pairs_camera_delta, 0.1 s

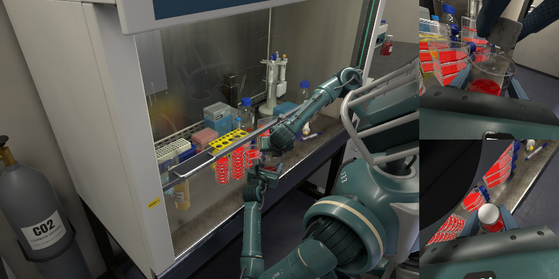R 235 35 1083, 4 21 98, 100 -3 -4, 45. L 244 99 1135, 46 -43 78, 89 20 -41, 71. Camera 1535, -5 -86 -51

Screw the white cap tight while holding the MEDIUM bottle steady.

R: position x=+0 y=+0 z=+0 rotation rx=-0.2 ry=-0.1 rz=-0.3 grip=+9 | L: position x=+0 y=+0 z=+0 rotation rx=+0.1 ry=+0.0 rz=+0.1 grip=-10
